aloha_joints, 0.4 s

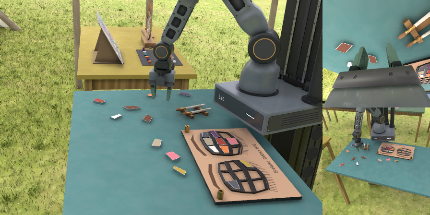R joints 39 33 124 1 22 86, 342 -229 870, 1 1 -100, -81 59 0, 48. Torso joints 551. Base. Camera 1001 1039 1441, -42 -81 -40, -90 44 5
[0.687, 0.583, 2.169, 0.023, 0.390, 1.493, 0.51, 0.551, 0.000, 0.000, 0.000]

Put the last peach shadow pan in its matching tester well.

[0.897, 0.690, 1.935, 0.004, 0.514, 1.397, 0.51, 0.551, 0.000, 0.000, 0.000]
